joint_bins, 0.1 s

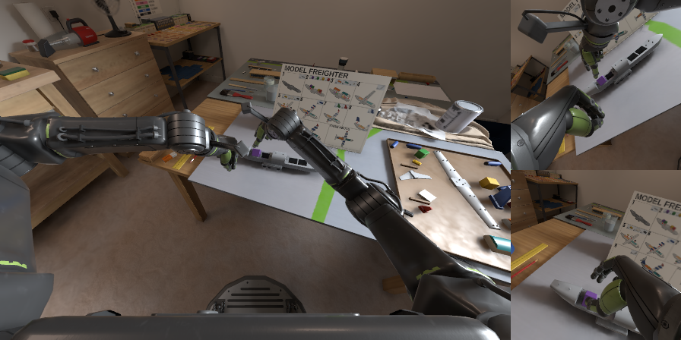R joints 56 14 -49 92 23 -80 74, 606 -6 119, 17 40 -90, 96 -26 6, 37, tips 15 21 124, 24 73 126, 6 73 125, -10 40 66, -21 39 59. L joints 98 41 -97 122 60 -69 70, 453 78 141, 0 -1 -100, -95 32 0, 0, tips 15 -41 124, 24 -49 125, 6 -50 125, -10 -41 61, -21 -40 55. Torso joints 277. Base. Head 0 49. Camera 100 1 534, 65 0 -76, 0 -100 0

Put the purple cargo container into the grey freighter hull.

128 128 128 128 128 128 128 100 128 128 128 128 128 128 128 128 128 128 128 128 128 128 128 128 128 128 128 128 128 128 0 128 128 128 128 128 128 128 128 128 128 128 128 128 128 128 128 128 128 128 128 128
